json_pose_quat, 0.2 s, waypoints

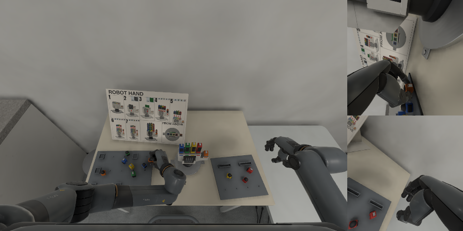R 393 -423 176, -1 1 -100, 100 0 -1, 33, tips 17 22 124, 26 71 125, 6 71 125, -13 40 67. L 423 111 27, 15 70 -70, -98 5 -17, 6, tips 17 -30 123, 25 -62 124, 6 -44 74, -13 -40 67. Base. Head 0 53. Camera 125 0 800, 61 0 -79, 0 -100 0
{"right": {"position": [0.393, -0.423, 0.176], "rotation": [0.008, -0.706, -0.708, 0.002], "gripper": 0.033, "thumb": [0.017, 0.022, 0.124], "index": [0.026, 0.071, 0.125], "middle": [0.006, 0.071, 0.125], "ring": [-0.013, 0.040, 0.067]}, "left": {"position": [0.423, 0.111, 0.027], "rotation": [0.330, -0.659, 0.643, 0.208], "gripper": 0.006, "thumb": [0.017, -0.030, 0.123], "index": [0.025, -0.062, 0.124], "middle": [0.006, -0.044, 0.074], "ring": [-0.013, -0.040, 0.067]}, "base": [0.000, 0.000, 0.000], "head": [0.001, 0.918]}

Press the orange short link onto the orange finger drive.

{"right": {"gripper": 0.034, "index": [0.025, 0.072, 0.125], "ring": [-0.013, 0.041, 0.066]}, "left": {"gripper": 0.000, "thumb": [0.018, -0.043, 0.119], "index": [0.024, -0.049, 0.120], "middle": [0.006, -0.044, 0.071], "ring": [-0.013, -0.040, 0.064]}}
